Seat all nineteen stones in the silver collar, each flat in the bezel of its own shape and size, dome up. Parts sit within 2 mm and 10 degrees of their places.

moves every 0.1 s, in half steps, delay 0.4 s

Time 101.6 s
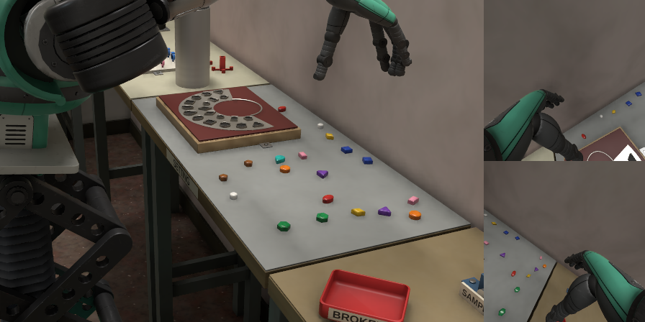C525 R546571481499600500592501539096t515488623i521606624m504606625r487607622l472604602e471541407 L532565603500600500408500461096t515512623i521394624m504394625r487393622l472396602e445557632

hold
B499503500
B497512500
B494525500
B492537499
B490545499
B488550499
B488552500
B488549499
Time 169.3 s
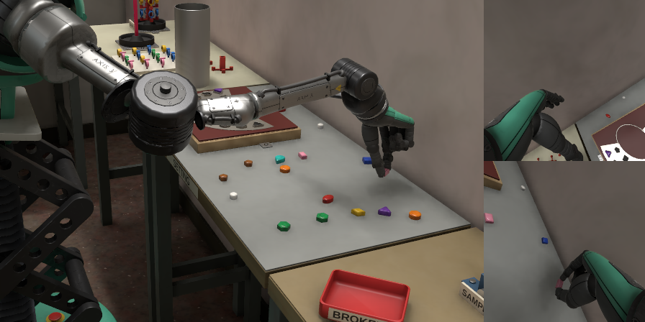C525 R570630525519598489558498581007t514530625i516559626m506544568r490541561l479540555e476585469 L507550635500600500408500461096t515512623i521394624m504394625r487393622l472396602e424549661

R412490581501480503500
R413492584501480503500
R415492585500480500500e507506516
R413494584500480500500
R414492582500480500500
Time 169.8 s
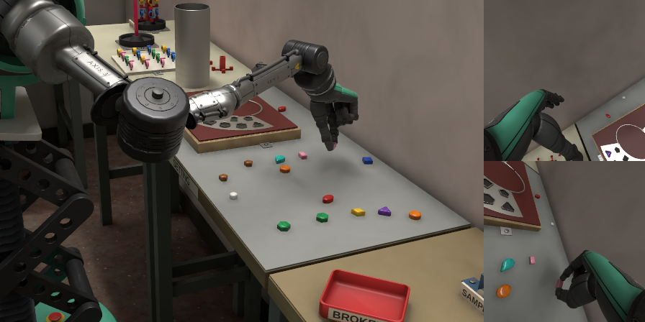C525 R548627546520598492543498590007t514530625i516559626m506544568r490541561l479540555e473586465 L508550635500600500408500461096t515512623i521394624m504394625r487393622l472396602e424549661

R414496582499480502500
R413496584501480503500
R414498582502480501500
R417502581500480500500
R421506574500482500500
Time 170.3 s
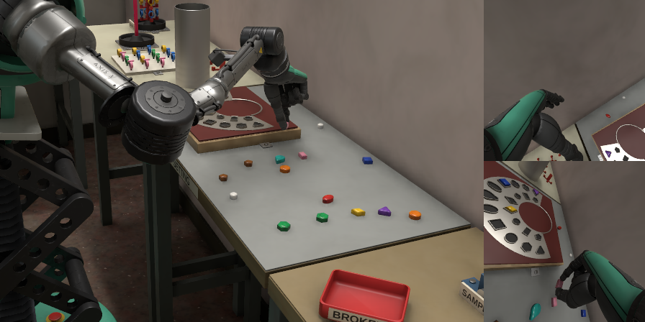C525 R526625567521598496527499596007t514530625i516559626m506544568r490541561l479540555e474589470 L508550635500600500408500461096t515512623i521394624m504394625r487393622l472396602e424549661

R441514558500486500500
R459520538502492501500
R482516519
hold
R500500500500500500500
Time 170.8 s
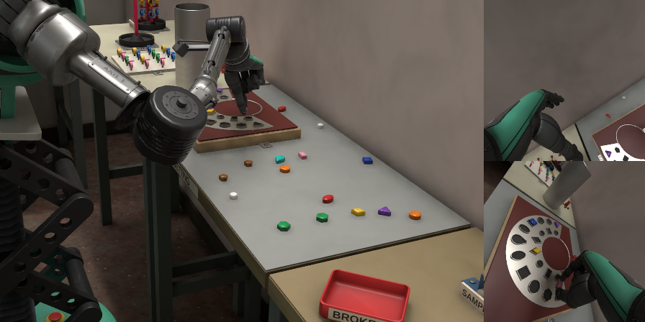C525 R505626587521598499511499599007t514530625i516559626m506544568r490541561l479540555e477595482 L508550635500600500408500461096t515512623i521394624m504394625r488393622l472396602e424549661

hold
hold
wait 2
R501504498500502500500
R501510498497504501500
R498516499
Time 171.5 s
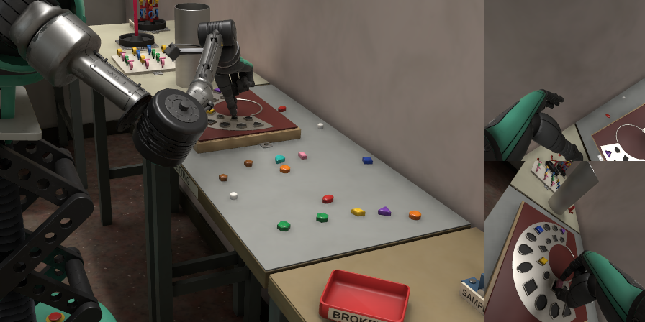C525 R501628591521598500508498600007t514530625i516559626m506544568r490541561l479540555e477597485 L508550635500600500408500461096t515512623i521394624m504394625r487393622l472396602e424549661

R498514499
R498510499
hold
hold
hold
R500500500t501503499i500497499
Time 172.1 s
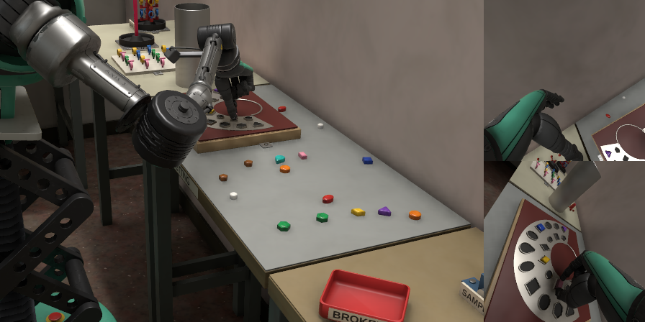C525 R501631591520598499510499600007t514530625i516559626m506544568r490541561l479540555e477598486 L508550635500600500408500461096t515512623i521394624m504394625r488393622l472396602e424549661

R500502500t501500500i500499500
Rt500499500i500501500
Rt500498500i500502500
R500498500t500498500i500503500
R501496498t500497500i500503500
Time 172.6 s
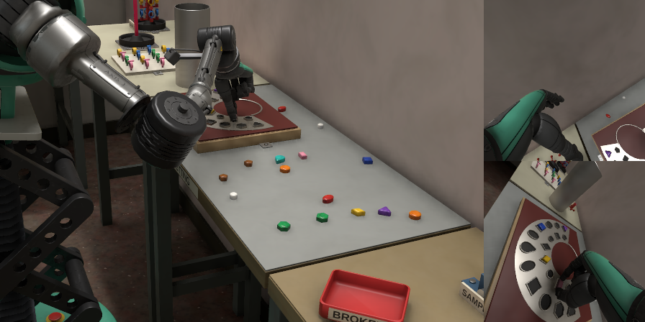C525 R501631591520598499510499600007t515530625i516559626m506544568r490541561l479540555e476598485 L508550635500600500408500461096t515512623i521394624m504394625r487393622l472396602e424549661

R503482488502498501500t500493500i499511500m500500502r500500502l500500501
R505470470501496503500t500496500i499509500l500499502
R511470440502490507500t500499500i499506500m500500502l500499503
R516480410499486513500m500500502r500500502
R518488393500484515500m500500502l500500502
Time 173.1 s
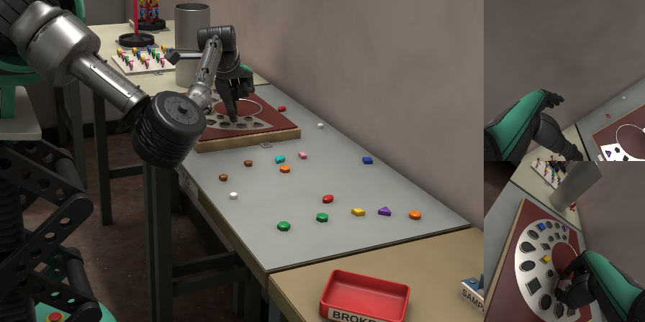C525 R501631591520598499510499600011t515527625i516561626m506544568r490541561l479540555e476598485 L508550635500600500408500461096t515512623i521394624m504394625r487393622l472396602e424549661

R522494390500482515500m500500502r500500502
R522502390500482515500m500500502
R522510395499482514500i500499499r500499501
R518524406499484513500m500500502r500499501e474468451
R516538422498488510500e479478466
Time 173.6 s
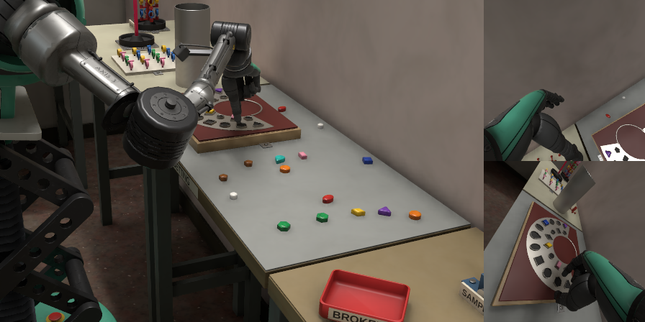C525 R503626577514599501503499600019t515524625i515570626m507544571r490541564l478539558e474591471 L508550635500600500408500461096t515512623i521394624m504394625r487393622l472396602e424549661

R510544452497492507500e487494484
R505540481499496504500
R500526496
hold
hold
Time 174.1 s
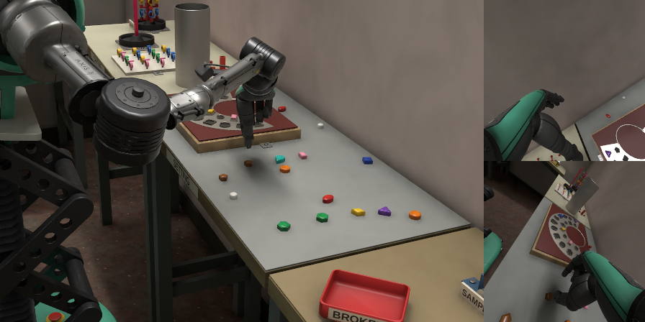C525 R508630550502600502487498599018t515524625i515569625m507544574r490540566l478540559e466583456 L508550635500600500408500461096t515512623i521394624m504394625r487393622l472396602e424549661

hold
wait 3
R500508500t500506499i500496500
R501518498500502500500
R501520498t500506500i500496500
R501512498i500496500
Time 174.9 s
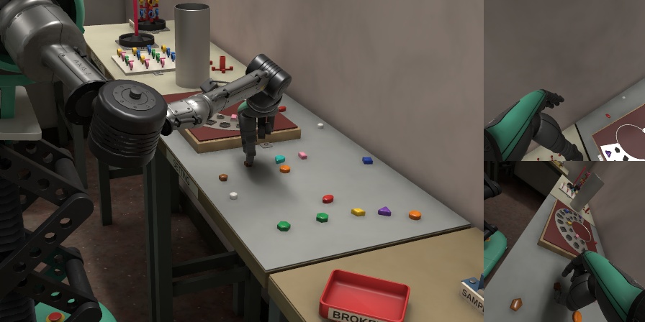C525 R509636547500600502486498599018t515524625i515569625m507544574r490540566l478540559e466584456 L508550635500600500408500461096t515512623i521394624m504394625r487393622l472396602e424549661

R500504500t500503500i500496500
R500502500t500504500i500496500
Rt500505500i500496500
Ri500496500
R500496500t500501500i500499500
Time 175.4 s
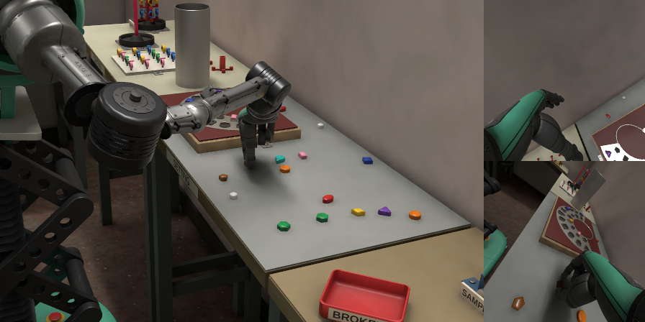C525 R509639547500600501487499599009t515530624i515565625m507544574r490540566l478540559e465585456 L508550635500600500408500461096t515512623i521394624m504394625r488393622l472396602e424549661

R499480502t501505498i501496498m500500499r500500499l501500499
R499456508m500500497r500500497l501500498
R495434530500504500500t501506499i501495499
R489428556500506500500t500505499m500500497r500500497l500500498
R484442584500510500500m500500497r500501498l500500498
